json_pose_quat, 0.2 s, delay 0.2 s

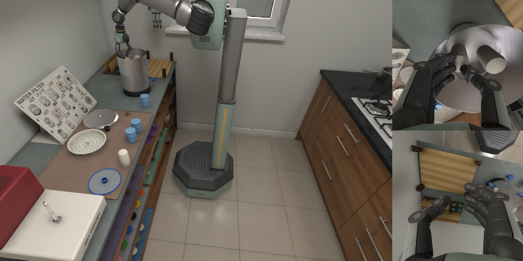R 436 -403 1222, 1 -1 -100, -28 96 -1, 25, tips 0 -23 145, 23 21 147, 0 21 146, -23 20 146. L 593 -88 1109, 1 2 -100, -82 -58 -2, 6, tips 0 14 145, 23 -12 147, 0 -10 146, -23 -11 146. Base. Camera -24 1314 1723, 6 -75 -66, -99 -11 3
{"right": {"position": [0.436, -0.403, 1.222], "rotation": [0.002, -0.141, 0.990, -0.005], "gripper": 0.025, "thumb": [0.000, -0.023, 0.145], "index": [0.023, 0.021, 0.147], "middle": [0.000, 0.021, 0.146], "ring": [-0.023, 0.020, 0.146]}, "left": {"position": [0.593, -0.088, 1.109], "rotation": [0.009, -0.888, 0.459, -0.001], "gripper": 0.006, "thumb": [0.000, 0.014, 0.145], "index": [0.023, -0.012, 0.147], "middle": [0.000, -0.010, 0.146], "ring": [-0.023, -0.011, 0.146]}, "base": [0.000, 0.000, 0.000]}

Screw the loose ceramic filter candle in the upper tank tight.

{"right": {"position": [0.439, -0.404, 1.221], "rotation": [0.001, -0.141, 0.990, -0.005], "thumb": [0.000, -0.022, 0.145], "ring": [-0.023, 0.021, 0.146]}, "left": {"position": [0.594, -0.090, 1.112], "rotation": [0.004, -0.918, 0.397, -0.001], "gripper": 0.015, "thumb": [0.000, 0.013, 0.145], "index": [0.023, -0.011, 0.146], "middle": [0.000, -0.020, 0.150], "ring": [-0.023, -0.012, 0.146]}}
